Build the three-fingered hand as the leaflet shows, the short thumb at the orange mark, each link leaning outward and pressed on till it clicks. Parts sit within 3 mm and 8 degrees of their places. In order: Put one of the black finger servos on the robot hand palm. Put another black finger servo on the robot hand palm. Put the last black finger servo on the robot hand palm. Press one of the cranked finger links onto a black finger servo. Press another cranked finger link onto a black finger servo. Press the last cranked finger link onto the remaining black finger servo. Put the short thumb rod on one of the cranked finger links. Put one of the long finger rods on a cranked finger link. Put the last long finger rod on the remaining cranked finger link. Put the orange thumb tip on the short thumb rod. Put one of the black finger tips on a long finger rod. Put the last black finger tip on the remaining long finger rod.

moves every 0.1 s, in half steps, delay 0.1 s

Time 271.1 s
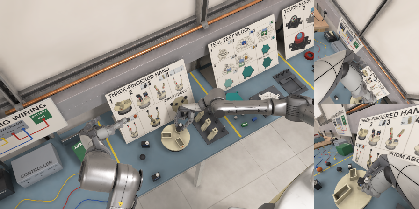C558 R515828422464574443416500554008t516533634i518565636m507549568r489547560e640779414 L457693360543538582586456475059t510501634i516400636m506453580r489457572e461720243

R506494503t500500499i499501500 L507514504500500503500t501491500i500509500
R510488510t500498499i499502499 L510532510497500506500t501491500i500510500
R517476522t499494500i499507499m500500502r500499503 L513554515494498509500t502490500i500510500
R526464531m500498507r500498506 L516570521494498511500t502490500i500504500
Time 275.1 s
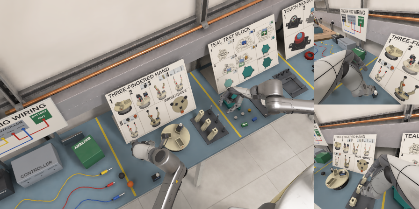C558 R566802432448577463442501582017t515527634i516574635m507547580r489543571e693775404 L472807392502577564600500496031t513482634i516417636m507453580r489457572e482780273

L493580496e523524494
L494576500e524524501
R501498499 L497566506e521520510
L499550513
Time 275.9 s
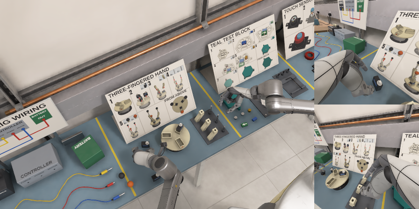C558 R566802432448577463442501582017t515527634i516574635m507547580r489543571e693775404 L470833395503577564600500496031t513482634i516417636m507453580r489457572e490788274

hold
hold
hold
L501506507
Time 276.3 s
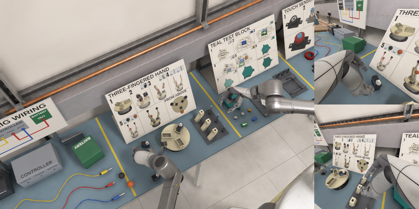C558 R566802432448577463442501582017t515527634i516574635m507547580r489543571e693775404 L470834397502577564600500496031t513482634i516417636m507453580r489457572e491788276

L502516516
L502524524
L502528530e512506537
L502526527e510504538
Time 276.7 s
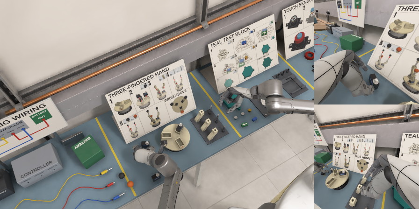C558 R566802432448577463442501582017t515527634i516574635m507547580r489543571e693775404 L471837401503577564600500496031t513482634i516417636m507453580r489457572e492789279

L502520521e509504531
L502514513
L501508507
L500502503
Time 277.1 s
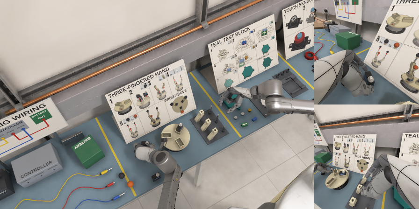C558 R566802432448577463442501582017t515527634i516574635m507547580r489543571e693775404 L471842405502577564600500496031t513482634i516417636m507453580r489457572e495790285

hold
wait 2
Lt501496500i500504500
Lt501495500i500505500
Lt501495500i500505500
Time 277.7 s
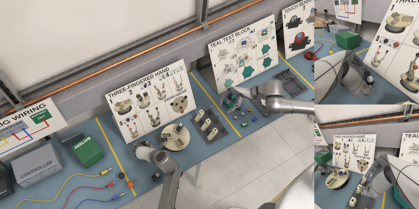C558 R567802432448577463442501582017t515527634i516574635m507547580r489543571e693775404 L471842405502577564600500496028t514480634i516418636m507453580r489457572e495790285

Lt501496500i500505500
Lt501496500i500505500
Li500505500
Lt500495499i500507499r500500499
Lt501483496i502518495m500500497r500500497
Lt503472491i504528490
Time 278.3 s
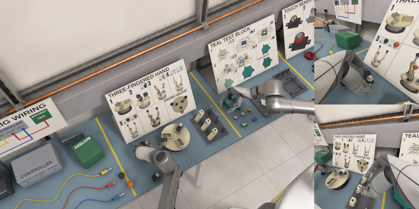C558 R567802432448577463442501582017t515527634i516574635m507547580r489543571e693775404 L471842405502577564600500496021t514476634i516424636m507453579r489457570e495790285

Lt503469490i505529489m500500496r500500497
L501492499t503468490i504530489m500500497r500500497
L501484499t503469490m500500497r500500497
L501470499500502500500t503469490m500500497r500500497
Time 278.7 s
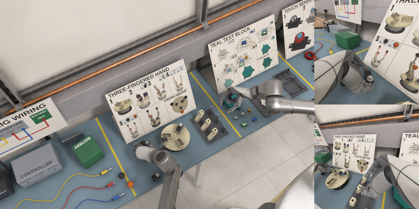C558 R566802432448577463442501582017t515527634i516574635m507547580r489543571e693775404 L471841405502577564600500496019t514475634i517425635m507453575r489457567e495790285

L503458497500506500500t503468490m500500497r500499497
L511448497501516501500t503468490i505529490m500500497r500499497e469476486
L524448495500528500500t503468490m500500497r500499497e457468478
L538450495500538500500t503468490m500500497r500499497e454462475
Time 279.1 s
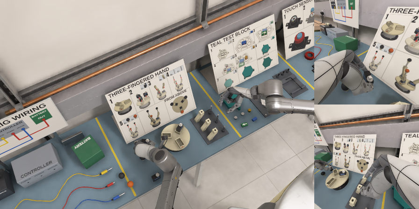C558 R567802432448577463442501582017t515527634i516574635m507547580r489543571e693775404 L472833405507577564599501489020t514475634i516426635m507453572r489456563e491788283

L548454494500540500500t503468490m500499497e457462475
L554458494500542500500t503468490r500499499e459460479
L557462494500542500500t503468490m500499499r500498499e462460485
L558464495501542499500t502468490m500499499e462456491
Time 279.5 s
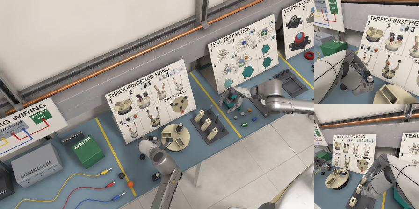C558 R566802432448577463442501582017t515527634i516574635m507547580r489543571e693775404 L483824404523577559593501462020t514475634i516425635m507452568r489454561e483781278

L559466497500542497500t502468490
L561470495499542499500t502468490
L561472495500542500500t502468490
L561476495500542500500t502468490
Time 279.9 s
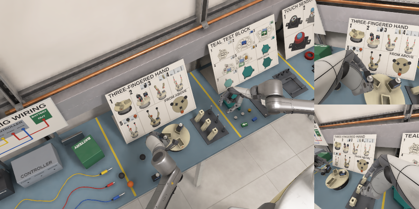C558 R566802432448577463442501582017t515527634i516574635m507547580r489543571e693775404 L496818403539577550578501438021t514475634i516425635m507451567r489453560e475772276

L564480495500540497500t502468490
L558488495500536497500t502468490
L551498497500532500500t502468490
L537508497500528500500t502468490
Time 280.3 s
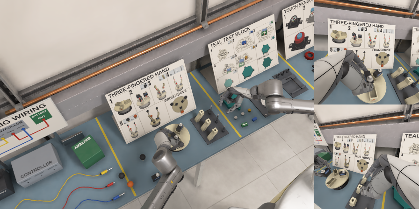C558 R566802432448577463442501582017t515527634i516574635m507547580r489543571e693775404 L508815402551577538559500419021t514475634i516425635m507451567r489453560e470765279

L524518498499522499500t502468490
L510520498499512499500t502468490
L504518499500506500500t502468490
L503514497t501468490
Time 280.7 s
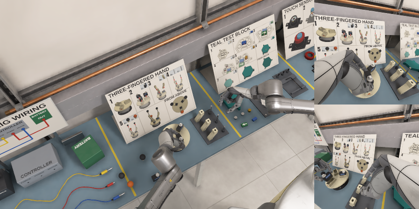C558 R566802432448577463442501582017t515527634i516574635m507547580r489543571e693775404 L513819402556577531548500413021t514475634i516425635m507451567r489453560e469762282

Lt501468490
Lt501468490
Lt501468490
L500498497t501468490
L500500497t501468490
L501504499500502497500t501468490
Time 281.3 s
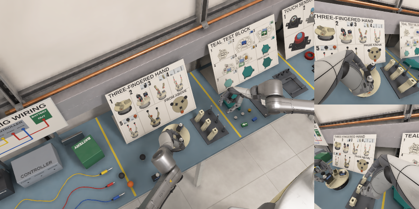C558 R566802432448577463442501582017t515527634i516574635m507547580r489543571e693775404 L513820402556577531548500412021t514475634i516425635m507451567r489453560e469763282

L501510499t501468490
L500510500501502499500t501468490
L500508500t501468490
L501508499t501468490
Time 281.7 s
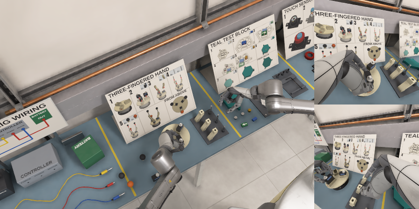C558 R566802432448577463442501582017t515527634i516574635m507547580r489543571e693775404 L513823402557576530547500412021t514475634i516425635m507451567r489453560e470763282

L500510497t500468490e500500506
L500510497t500468490
L501510499t500468490
L501510499t500468489
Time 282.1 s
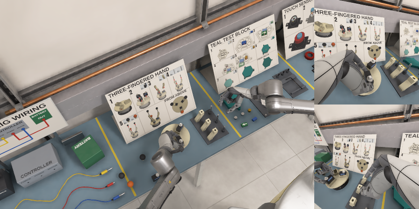C558 R566802432448577463442501582017t515527634i516574635m507547580r489543571e693775404 L513825402557576530547500411021t514475634i516426635m507451567r489453560e470764283

L501510499t500468489
L500510497t500468489
L500510497t500468490i505530490
L499508499t500469490
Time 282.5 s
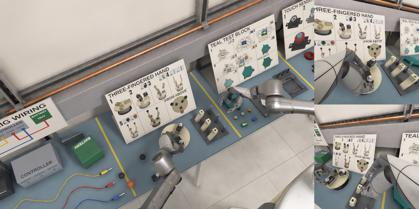C558 R566802432448577463442501582017t515527634i516574635m507547580r489543571e693775404 L513827402557576530547500411020t514475634i516425635m507451567r489453560e471765283

Lt500469489
Lt500469490
Lt499469489
Lt499469490
Lt499481495i503519495
